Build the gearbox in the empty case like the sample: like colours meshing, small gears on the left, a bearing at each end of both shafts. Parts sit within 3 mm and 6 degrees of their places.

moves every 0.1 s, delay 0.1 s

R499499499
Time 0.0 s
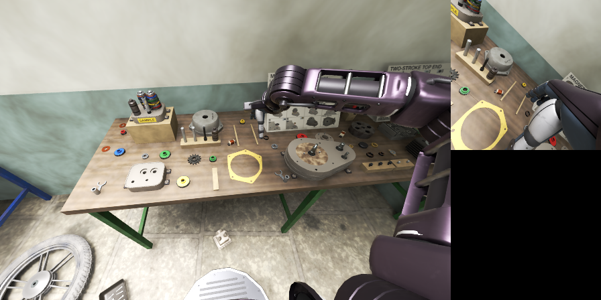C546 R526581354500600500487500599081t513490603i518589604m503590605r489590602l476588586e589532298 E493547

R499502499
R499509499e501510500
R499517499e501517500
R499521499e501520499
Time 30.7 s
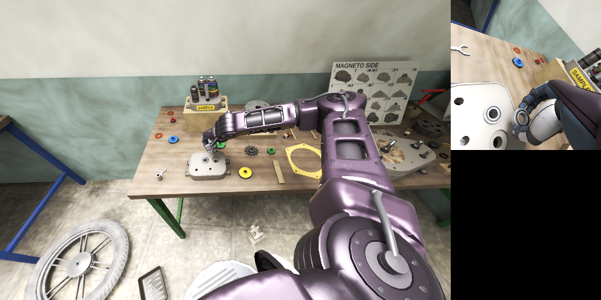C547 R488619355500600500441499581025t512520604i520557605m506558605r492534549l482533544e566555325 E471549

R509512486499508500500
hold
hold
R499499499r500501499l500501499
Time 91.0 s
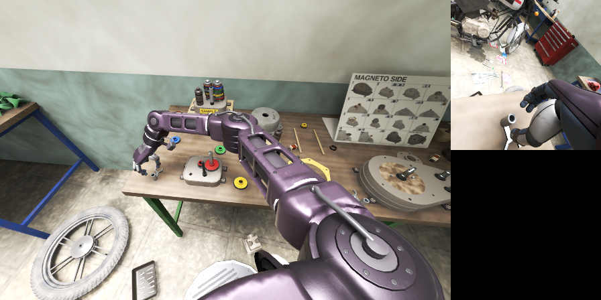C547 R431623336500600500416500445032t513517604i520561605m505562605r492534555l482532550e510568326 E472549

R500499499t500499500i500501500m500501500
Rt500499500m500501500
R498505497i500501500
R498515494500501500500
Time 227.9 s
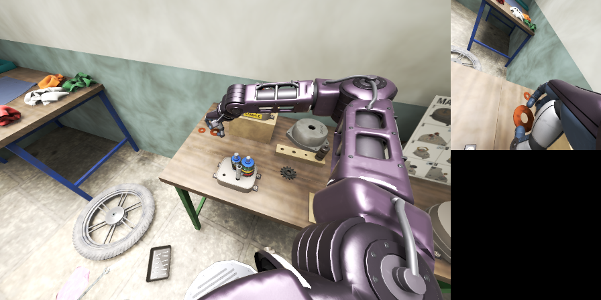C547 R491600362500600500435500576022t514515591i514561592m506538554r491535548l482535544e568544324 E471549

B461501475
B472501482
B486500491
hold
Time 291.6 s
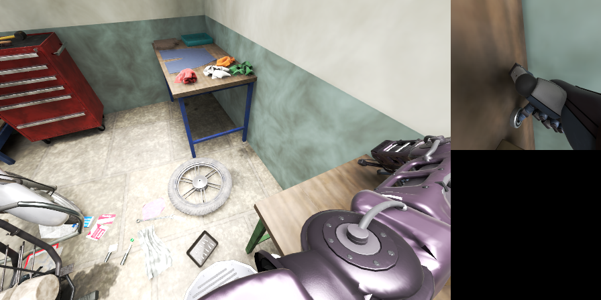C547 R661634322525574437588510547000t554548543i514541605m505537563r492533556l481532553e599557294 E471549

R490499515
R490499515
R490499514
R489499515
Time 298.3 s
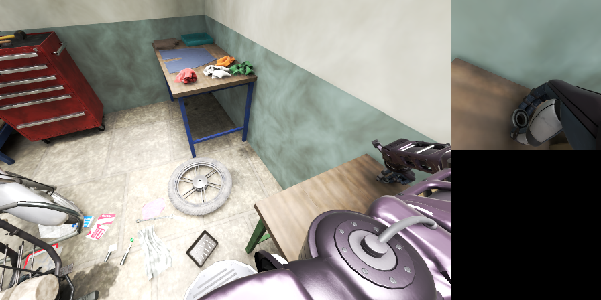C547 R656635333500600500600500497028t513516605i520556605m505556606r492534555l482533550e605553283 E471549

Rt502528491i499489496m500488494r500500497l501500498
Rt504537485i498484494m499483492
R498493500i498484494m499483492l501500498
R497479500t504535485i497482494m499482492r500500498l501500498
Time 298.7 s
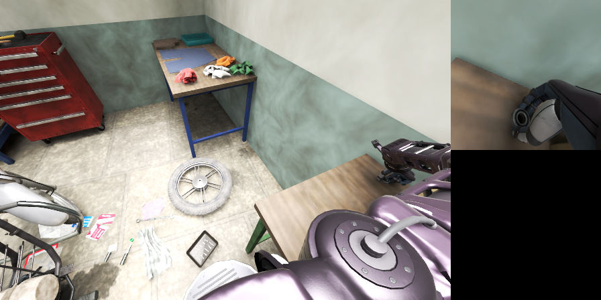C547 R656634333500600500600500497023t513520604i520556605m504555605r492534553l483533548e605552282 E471549

R488469500500497500500r500500498
R473467500500491500500r500500498l500500498
R460469501500485500500e508488468
R452471502500483500500i498481492r500500498l500500498e506490470
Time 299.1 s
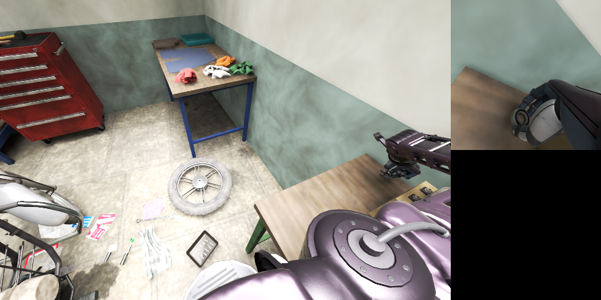C547 R647622333500600500600500508023t513520604i519556605m502555605r492533551l482533546e609547271 E471549

R449475501500482500500
R449479497500481501500
R451483493500480501500t503534485i497481493r500501498l500501498
R456487489500480501500
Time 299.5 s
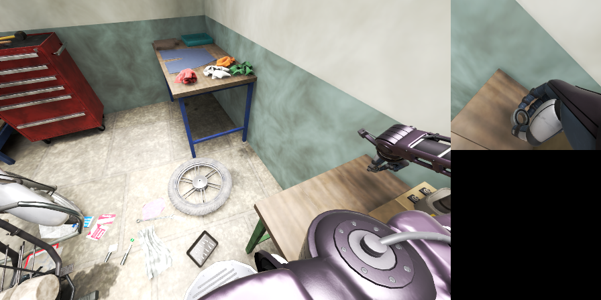C547 R627613332501600500594499534023t513520604i520556605m502554604r492534549l482533545e610543260 E471549

R460490487499481501500
R461491485499481501500
R461492483500480500500r499501499l500501499e498494477
R461493482500480500500e498495475
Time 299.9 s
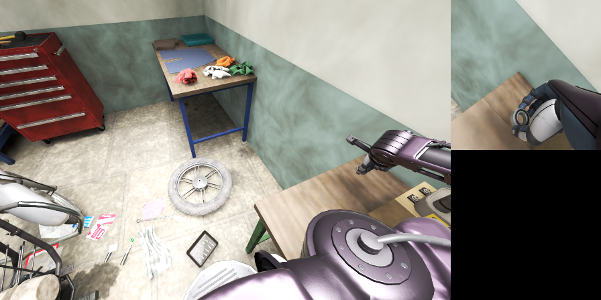C547 R612609326501600500582499558023t513520604i520556605m502554605r492534548l482534543e609540251 E471549

R469495485500484501500
R483497493
hold
hold
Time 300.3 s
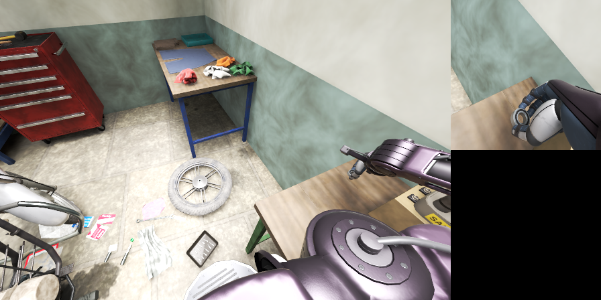C547 R604608322500600500573500569023t513520604i520556605m502554605r491535547l482535543e609538246 E471549

Rt502534485r500501500
hold
hold
hold
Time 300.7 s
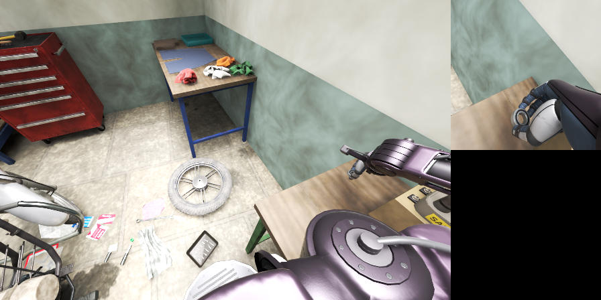C547 R604608322500600500573500569023t512520604i520556605m502554605r491536547l482535542e609538246 E471549

R498500501 B500500499
R498500502
R497500503500499500500 B500500498
R496499504 B499501496
R495499504500499500500 B499501495
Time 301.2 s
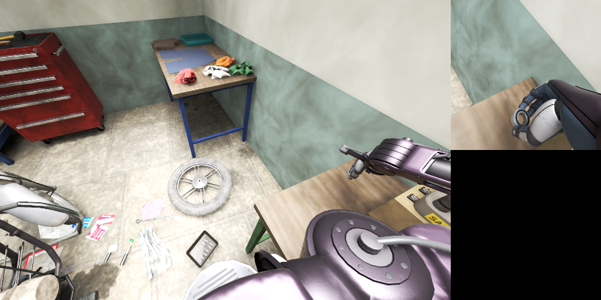C547 R604608323500600500572500569023t512520604i520556605m502554605r491536547l482535542e609539247 E471549

R495499504500499500500 B499501495
R495500505 B499500495
R494500507500498499500t503534486i497480492 B499501494
R493500507 B499501493
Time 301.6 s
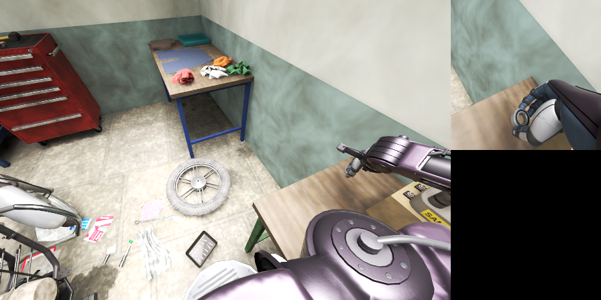C547 R602608325500600500571500570023t512520604i520556605m502554605r491536547l482535542e609539249 E472549

R492499508500498500500 B499501492
R492499508500498500500 B499501491
R492500509500498500500 B499501490
R491500510500498500500 B498501489
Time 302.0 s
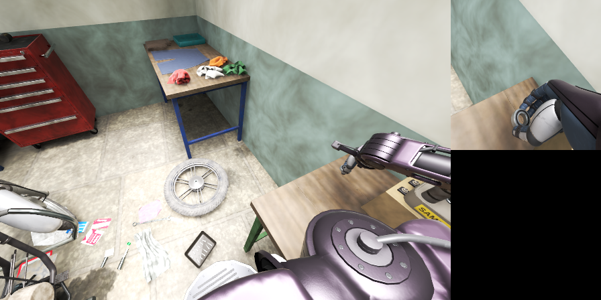C547 R599608328500600500569500572023t512520604i518556605m502554605r491536547l482535542e610540253 E471549

R490500510500498500500 B498501489
R489499510500497500500 B498502488
R488499511500497500500 B498502487
R487499512500497500500t502534486m503482492 B498502487
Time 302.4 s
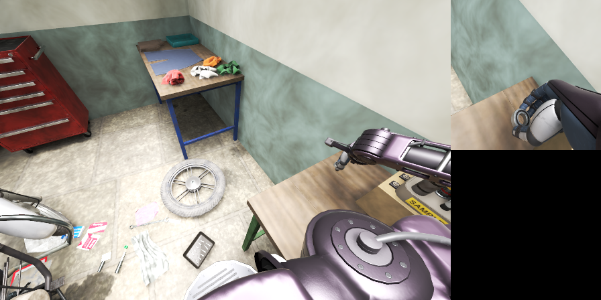C547 R596608332500600500567500575023t512520604i518556605m502554605r491536547l482535542e610541257 E471549

R487500513500497500500 B498502486
R487500513500497500500 B498502486
R486500513500496500500t504535485i499481493m498485493 B498502485
R485499513500496500500t507532488i499484494m497487495 B497502484
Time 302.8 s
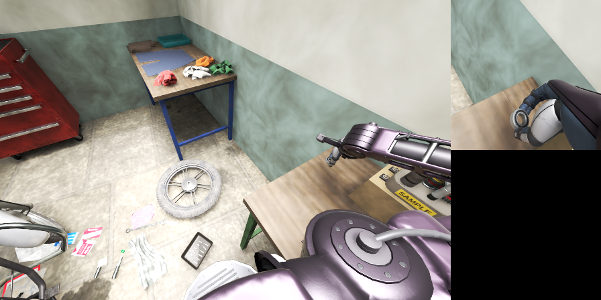C547 R591608337500600500563500577023t506519604i518554605m508555605r491536547l482535542e610542263 E471549

R484499514500496500500t510525492i499488496m497490496 B497502483
R484499514500497500500t512525492m499488495 B497502483
R483500514500497499500i499487496 B498502482
R482500515500496499500i499486495m499488495 B498502482
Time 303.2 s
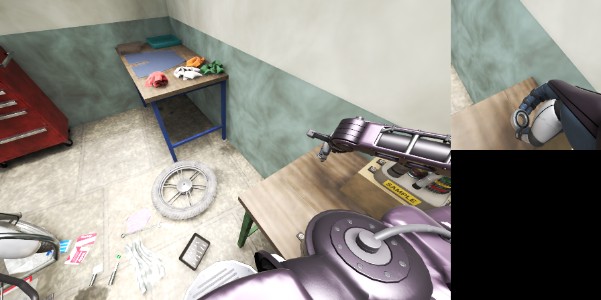C547 R585608343500600500559500580024t509519604i519556605m507555605r491536547l482535542e609544271 E471549

R481500515500495500500 B497502481
R481499515500495500500 B497503481
R480499515501496500500 B497503480
R479499515501496500500 B497503479
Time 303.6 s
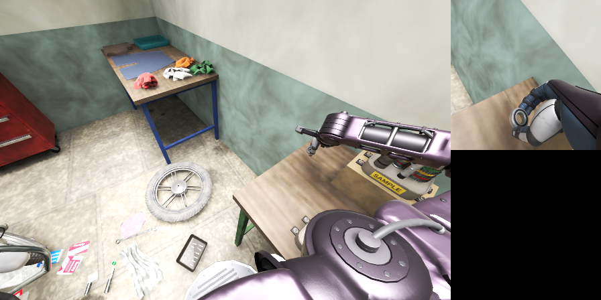C547 R578608349500600500554500584024t511519604i519556605m507555605r491536547l482535542e607546278 E471549

R479500515500495500500 B496502479
R479500515500495500500 B497503478
R478499515500495500500 B497503478
R476499515500495500500 B497503478
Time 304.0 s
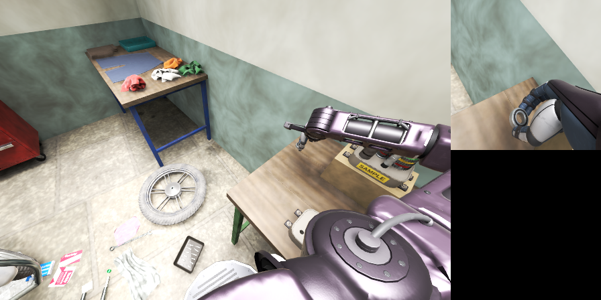C547 R569608355500600500548500587024t512519604i519556605m507555605r491536547l482535542e604549286 E471549

R475499515500495500500t506526492i498485495 B496503478
R476500515501495500500 B496503477
R475500514501495500500 B496503476
R475499513500495500500 B497503476
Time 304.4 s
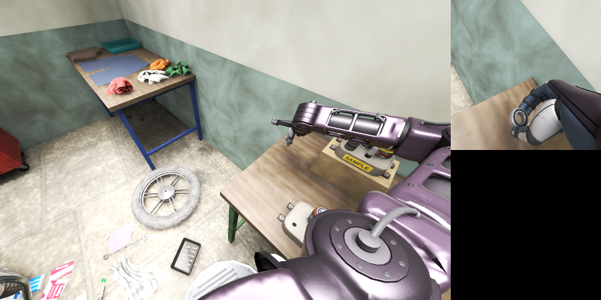C547 R560608362500600500542500591024t514518605i519556605m506554605r491536547l482535542e600552295 E471549

R474499513500495500500 B497503477
R473499513500495500500 B496503476
R473500513500495500500t502527491m499490496 B496503476
R473499512500495500500 B496503475
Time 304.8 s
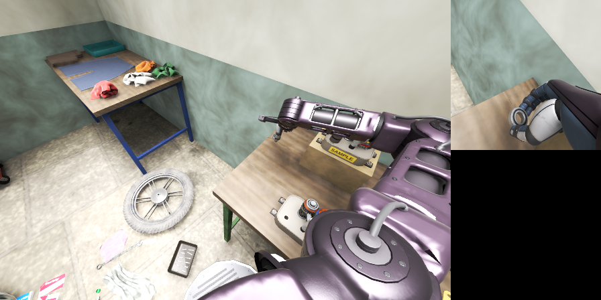C547 R550608367500600500536500593024t515518605i519556605m506554605r491536547l482535542e594555302 E472549

R472499512501494500500e485502518 B496503475
R472499511501494500500 B496503475
R471499511500494500500 B497503476
R471500510500495500500 B497503475
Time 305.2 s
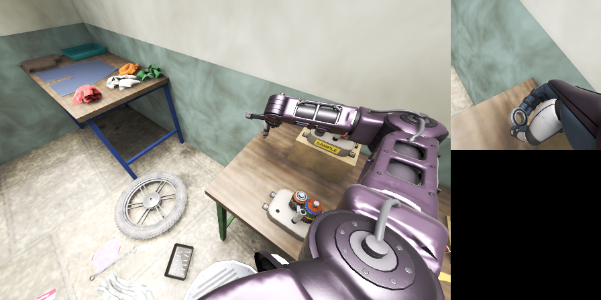C547 R539608372500600500528500596024t514518605i519556605m506554605r491536547l482535542e587556310 E471549

R470500510500495500500 B496504475
R470500509500494500500t501527491 B496504474
R471499508500494500500 B496503475
R471499508501494500500 B496503475
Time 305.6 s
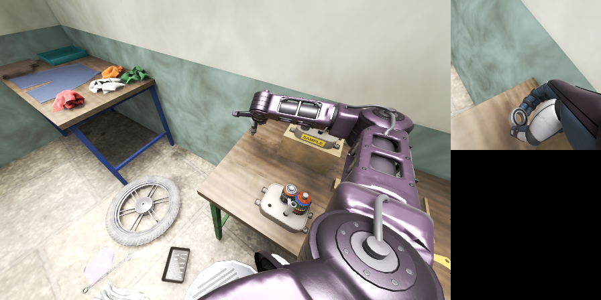C547 R527608377500600500520500598024t513519605i519556605m506554605r491536547l482535542e579558317 E471549

R470499508501495501500 B496503475
R470499506500495500500 B496503475
R470499506500494500500 B496503475
R470499505500494500500 B496503475
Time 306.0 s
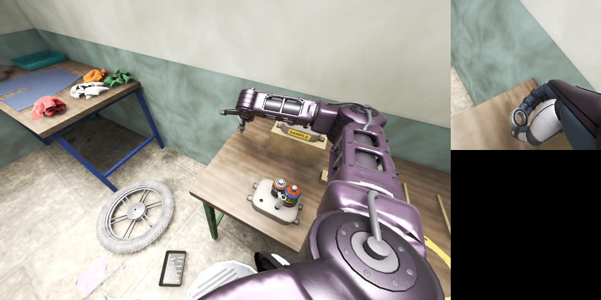C547 R515608380500600500513500599024t512519604i519556605m506554605r491536547l482535542e571559322 E471549

R470499504501495500500 B497503475
R470500504501495500500 B497504475
R470500504500495500500 B496504476
R470499503500495500500 B496503476
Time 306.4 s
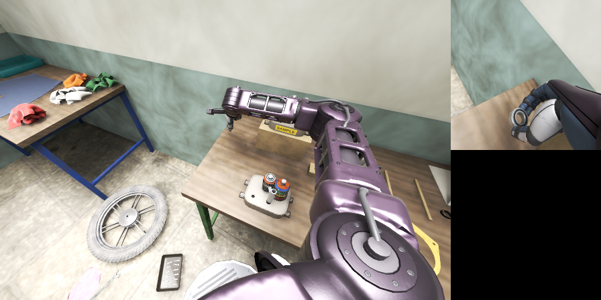C547 R503608382500600500505500600024t512519604i519556605m506554605r491536547l482535542e562561326 E471549

R472498502500495500500 B496503476
R473499502501494500500e481498506 B497503476
R471499501500494500500 B497503476
R471499500500495501500 B497503477
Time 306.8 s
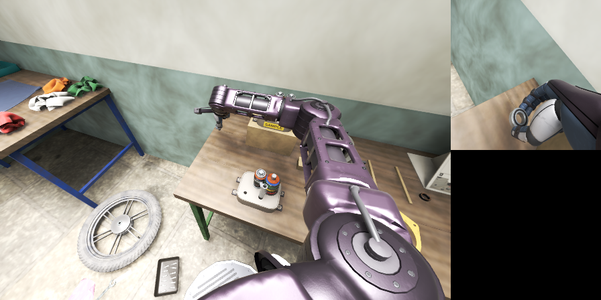C547 R491608384500600500497500600024t512519604i519556605m506554605r491536547l482535542e553561329 E471549

R472499500500495500500 B496503478
R474499499501495500500 B496503478
R474499499501496500500 B497502479
R474499499500496500500 B497502479
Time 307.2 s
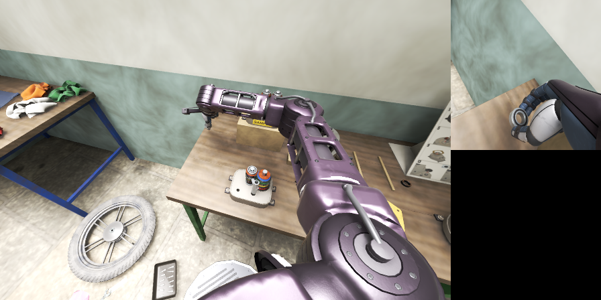C547 R480608384500600500490500600024t512519604i519556605m506554605r491536547l482535542e544561331 E471549

R474499499500495500500 B497503479
R475499498500495501500 B497503479
R475498496501496501500 B497503480
R476499497500496500500 B497502481
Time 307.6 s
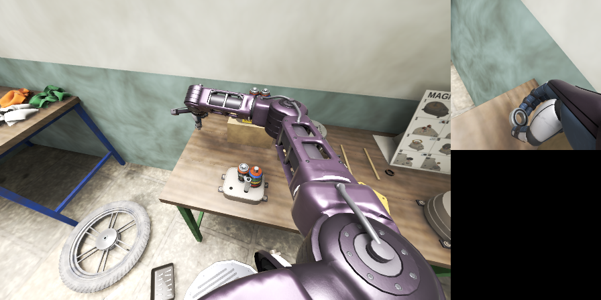C547 R470608384500600500484500599024t512519604i519556605m506554605r491536547l482535542e536562331 E471549

R477499497500496500500 B497502481
R478499497500496500500t504526491m498489495 B497502482
R479500496501496500500e484498499 B497503482
R479499496501496500500e484495499 B497503483
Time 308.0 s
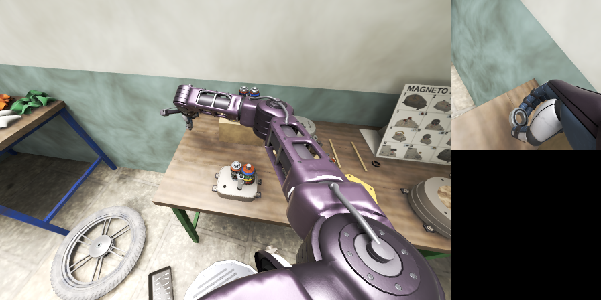C547 R461608383500600500478500598024t513519604i519556605m505554605r491536547l482535542e528562331 E471549

R480499496500496500500e482498499 B498502484
R481499496500497500500 B498502484
R481500496500497500500 B498502484
R482499495500497500500 B497502485
